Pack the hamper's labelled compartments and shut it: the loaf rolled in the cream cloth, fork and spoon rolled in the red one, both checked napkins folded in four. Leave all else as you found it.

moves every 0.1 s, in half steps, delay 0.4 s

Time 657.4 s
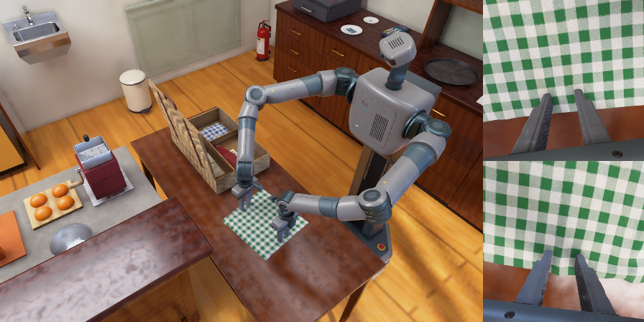C545 R495851514500600500428499430032e510741587 L538851469500600500572500570035e608747436

L503504499
R503504502500500500503
hold
hold
R502504501500500500497
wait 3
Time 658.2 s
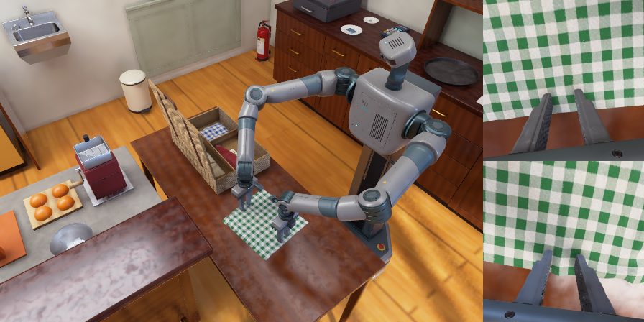C545 R495851514499600500428499430035e510741587 L538851469500600500572500570035e608747436

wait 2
R502504501500500500503
hold
L502506501
R503504502500500500497
R503504502500500500494 L503504499500500500494
hold
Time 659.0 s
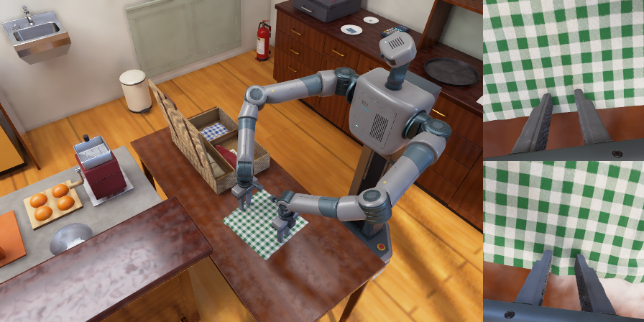C545 R495851514500600500428500430035e510741587 L538851469500600500572500570035e608747436

R502504501500500500497
hold
R502504501500500500497 L503504499500500500494
hold
hold
hold
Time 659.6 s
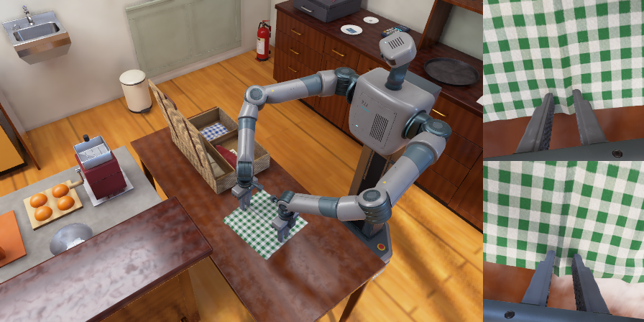C545 R496851514499600500428499430026e510741587 L538851469500600500572500570029e608747436

hold
L503506499
hold
hold
L503504499
hold
hold
hold
hold
hold
hold
hold
R502502501
hold
R502504501 L503506499
hold
L503504499
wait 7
L503506499
hold
L503504499
hold
hold
hold
hold
R502502501
hold
R502504501
hold
hold
hold
L503506499
hold
hold
L503504499
hold
hold
hold
